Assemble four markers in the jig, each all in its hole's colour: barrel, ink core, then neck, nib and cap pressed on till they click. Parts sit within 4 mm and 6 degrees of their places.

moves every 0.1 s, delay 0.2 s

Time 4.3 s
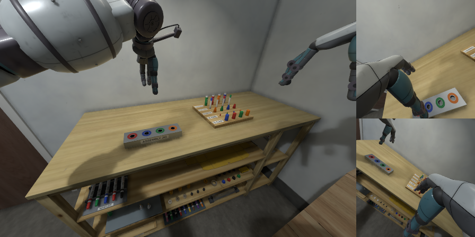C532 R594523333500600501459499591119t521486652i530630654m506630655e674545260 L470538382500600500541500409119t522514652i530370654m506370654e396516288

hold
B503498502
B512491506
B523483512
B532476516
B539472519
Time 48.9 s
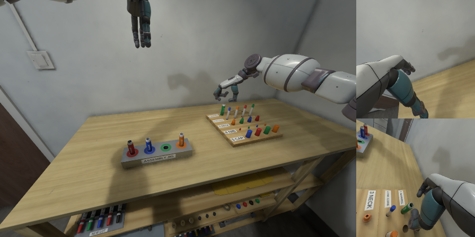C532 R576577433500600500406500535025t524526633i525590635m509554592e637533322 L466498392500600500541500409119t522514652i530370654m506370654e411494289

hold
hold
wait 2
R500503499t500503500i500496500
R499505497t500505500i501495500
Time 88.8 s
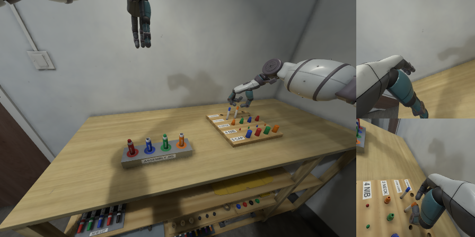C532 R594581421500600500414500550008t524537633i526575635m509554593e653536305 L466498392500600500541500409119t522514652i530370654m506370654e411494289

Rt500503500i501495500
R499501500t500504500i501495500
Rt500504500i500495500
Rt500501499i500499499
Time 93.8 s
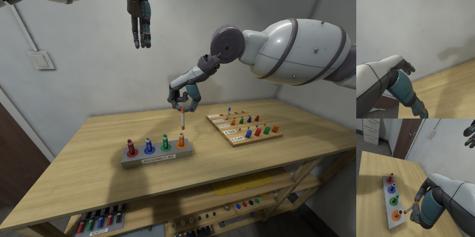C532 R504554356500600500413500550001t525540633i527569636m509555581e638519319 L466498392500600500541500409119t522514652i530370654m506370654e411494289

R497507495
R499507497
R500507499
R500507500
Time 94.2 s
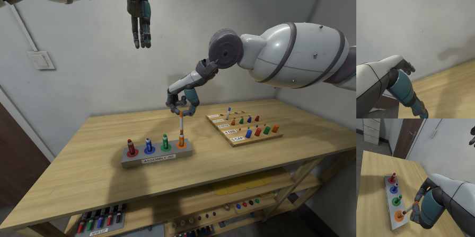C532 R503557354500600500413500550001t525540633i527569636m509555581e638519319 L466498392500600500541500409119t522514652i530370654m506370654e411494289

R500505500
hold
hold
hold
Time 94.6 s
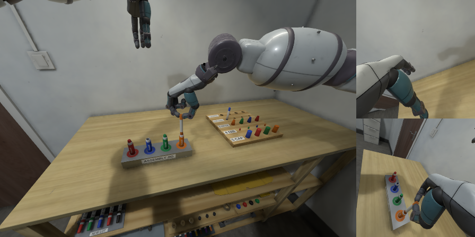C532 R503559354500600500413500550001t525540633i527569636m509555581e638520319 L466498392500600500541500409119t522514652i530370654m506370654e411494289

R500506500
R500513500
R501518500
R501521500
R501523500e503511500
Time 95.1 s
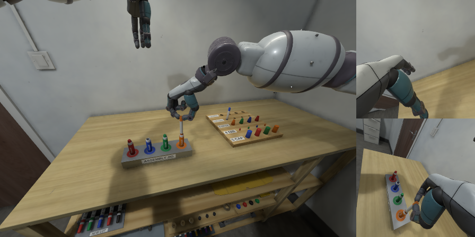C532 R503563354500600500413500550001t525540633i527569636m509555581e639521319 L466498392500600500541500409119t522514652i530370654m506370654e411494289

R501523500
R501523500
R500520500
R500517499
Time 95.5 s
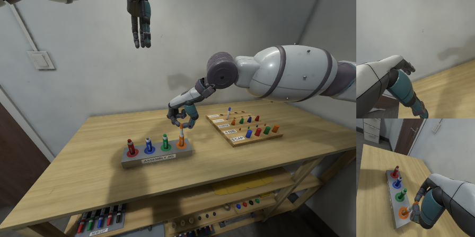C532 R504572354500600500413500550001t525540633i527569636m509555581e639524319 L466498392500600500541500409119t522514652i530370654m506370654e411494289

R500512499
R500507500
hold
hold
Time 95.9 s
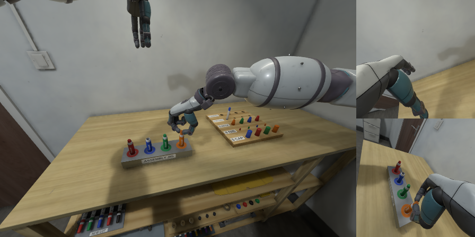C532 R504579354500600500413500550001t525540633i527569636m509555581e640526319 L466498392500600500541500409119t522514652i530370654m506370654e411494289

hold
R500500500t500502500i501498499
R500501500t500500499i500499500
R500502500t500499500i500501500
hold
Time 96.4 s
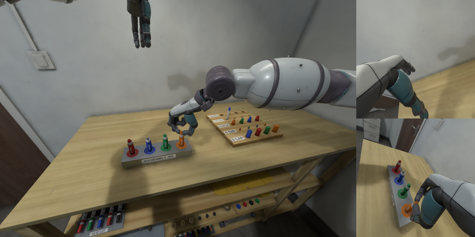C532 R504579354500600500413500550001t525540634i528569636m509555581e640526319 L466498392500600500541500409119t522514652i530370654m506370654e411494289

Rt501499500i500501500
R500499500t501498500i500502500
R500494500t500494500i499506499m500500501
R501487501t499492500i498512499m500499505
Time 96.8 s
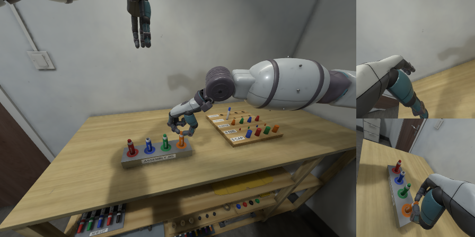C532 R504579354500600500413500550004t525538633i527571636m509555581e640526319 L466498392500600500541500409119t522514652i530370654m506370654e411494289

R506479505t499491500i498512499m500500507
R513475511i499509500m500500508
R526481522t500498500m500500506e512505488
R536489531t500501500e517511484
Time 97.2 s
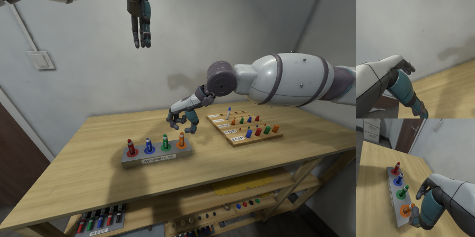C532 R506573355500600500413500550018t524530633i526583635m509554587e641524317 L466498392500600500541500409119t522514652i530370654m506370654e411494289

R542497535t500502500e517514483
R542500536m500500501
R542501536
R542500536
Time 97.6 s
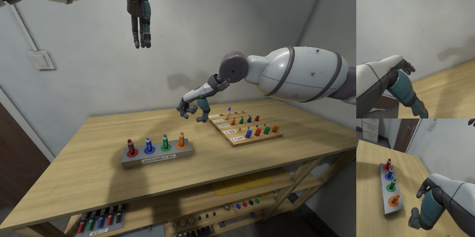C532 R521569368500600500413500550019t524530633i525586635m509554592e649529310 L466498392500600500541500409119t522514652i530370654m506370654e411494289

R542500536
R542500536
R542501536
R542501536
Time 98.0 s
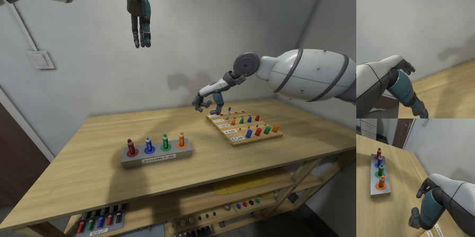C532 R540568384499600500413500550019t524530633i525586635m509554593e653532305 L466498392500600500541500409119t522514652i530370654m506370654e411494289

R542500536
R541500535e500504502
R541501535
R542502535500501499500
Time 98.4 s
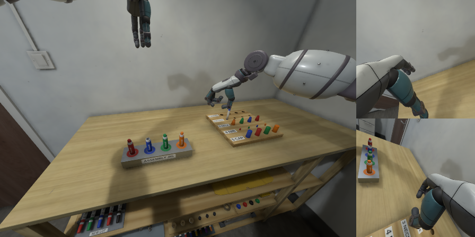C532 R558569399499600500413500550019t524530633i525586635m509554593e653533304 L466498392500600500541500409119t522514652i530370654m506370654e411494289

R539502534
R535505530
R524510520
R512514511
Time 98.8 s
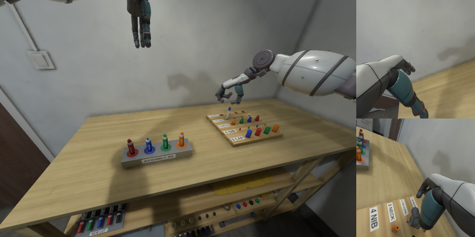C532 R575570414499600499414500550019t524530633i525586635m509554593e651533307 L466498392500600500541500409119t522514652i530370654m506370654e411494289

R504512504
R501508501
hold
hold
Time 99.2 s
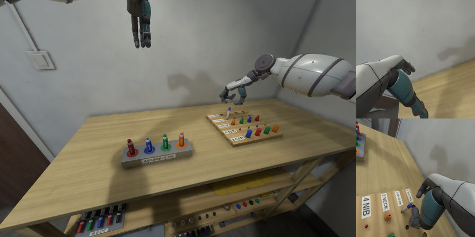C532 R581574418500600499414500550019t524530633i525586635m509554593e651533307 L466498392500600500541500409119t522514652i530370654m506370654e411494289

hold
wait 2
R499502499t500503500i500497500
R499504498t500505500i501495500
R498507497
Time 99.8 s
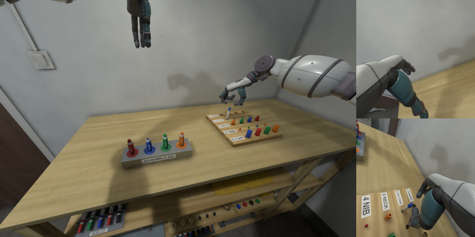C532 R581575418500600500414500550019t524530633i525586635m509554593e651533307 L466498392500600500541500409119t522514652i530370654m506370654e411494289

R498510497t500503500i501495500
R499511498i500495500
R499510499t500501500i500495500
R499508499t500502500i500495500
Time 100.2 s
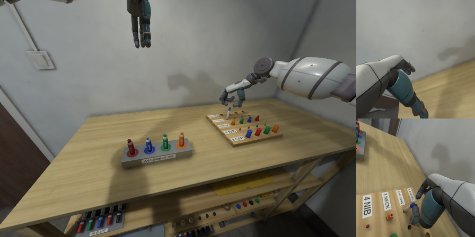C532 R580579417500600500414500550010t524536633i526578635m509554593e652534306 L466498392500600500541500409119t522514652i530370654m506370654e411494289

R500506499t500503500i501495500
R501504500t500504500i501495500
Rt500504500i501495500
R500501500t500504500i500495500
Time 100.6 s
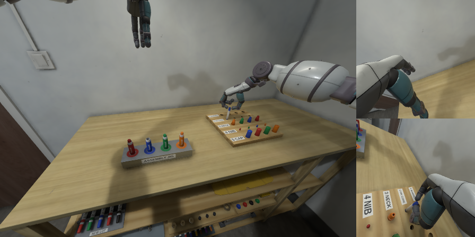C532 R580582417500600500414500550004t524539633i527572635m509554593e652535306 L466498392500600500541500409119t522514652i530370654m506370654e411494289

Rt500500499i500500499
Rt500502498i500499498m500500498
Ri500498498m500499496
Rt500504499i500496499
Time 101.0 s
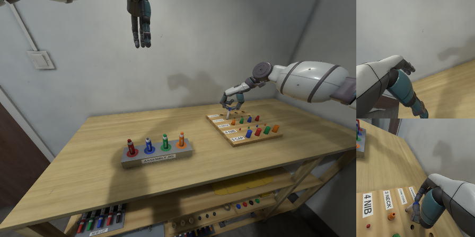C532 R580582417500600500414500550002t524540633i527570635m509554593e652535306 L466498392500600500541500409119t522514652i530370654m506370654e411494289

Rm500500496
Rm500500496
Rm500500496
R500499500m500500496
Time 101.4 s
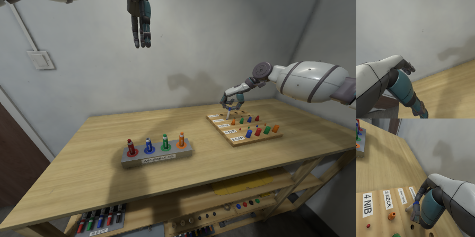C532 R580582417500600500414500550000t524541633i527569635m509554587e652535306 L466498392500600500541500409119t522514652i530370654m506370654e411494289

R500494500
R499487500m500501497
R495477498
R489470494
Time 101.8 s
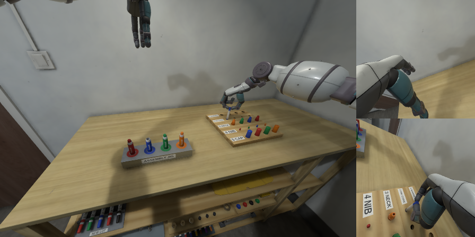C532 R580580417500600500414500550000t524541633i527569635m509554583e652534306 L466498392500600500541500409119t522514652i530370654m506370654e411494289

R477472485
R465478478e501499499
R458485473e500500500
R455489472e498497502
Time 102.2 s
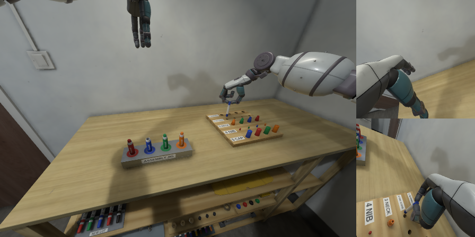C532 R570568411500600500414500551001t524541633i527569635m509554581e652532306 L466498392500600500541500409119t522514652i530370654m506370654e411494289

R455490472e497494503
R455490472e495496506
R455491472
R455491472
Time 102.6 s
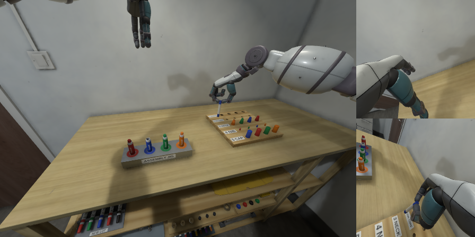C532 R553564401501600500414500551001t524541633i527569635m509554581e650531308 L466498392500600499542500409119t522514652i530370654m506370654e411494289

R455490472
R455490472
R456490472
R456490472e485489514
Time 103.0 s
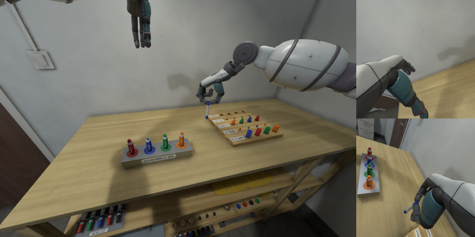C532 R534560388501600500414500551001t524541633i527569635m509554581e646526312 L466498392500600499541500409119t522514652i530370654m506370654e411494289

R455491472e482488516
R455491472e481486516
R455490472e479483516
R456491472e475482517
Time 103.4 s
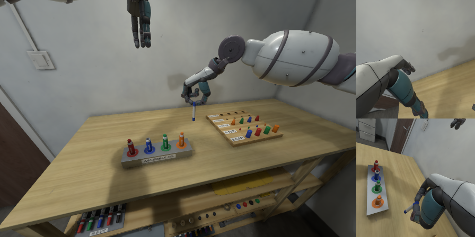C532 R514556376501600500414500551001t524541633i527569635m509554581e638520319 L466498392500600500541500409119t522514652i530370654m506370654e411494289

R456491472e473481517
R455490472e471480517
R455490472e468480517
R456491472e466480516
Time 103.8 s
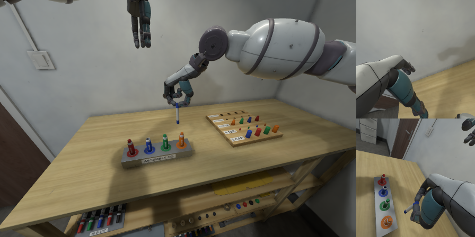C532 R495552364500600500414501551001t524541633i527569635m509554581e626512327 L466498392500600499542500409119t522514652i530370654m506370654e411494289

R460494474e467482514
R465497478
R476505485
R488511492
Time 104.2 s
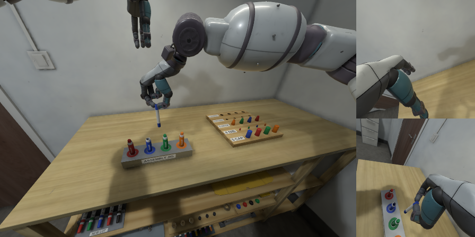C532 R475549352501600500414500551001t524541633i527569635m509554581e612504333 L466498392500600499542500409119t522514652i530370654m506370654e411494289

R496511497
R500507499
hold
R500501500
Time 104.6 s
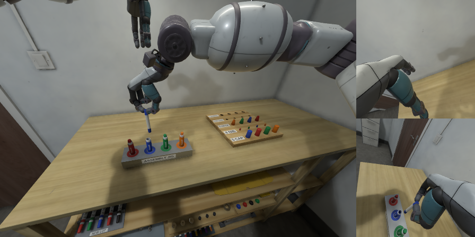C532 R471552349500600500414500550001t524541633i527569635m509554581e609503334 L466498392500600500541500409119t522514652i530370654m506370654e411494289

hold
hold
hold
hold
